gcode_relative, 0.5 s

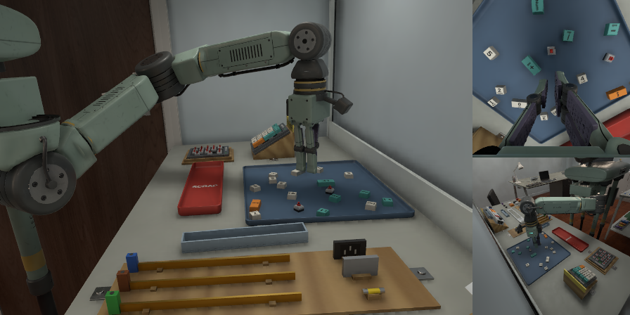R 753 86 64, 0 1 -100, -70 -71 0, 11. Base. Camera 561 -579 288, 5 96 -29, 100 -7 -6

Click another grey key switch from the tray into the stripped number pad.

G91 G1 X24.4 Y-30.7 Z-10.2 A-0.4 B0.4 C3.7 S11.0
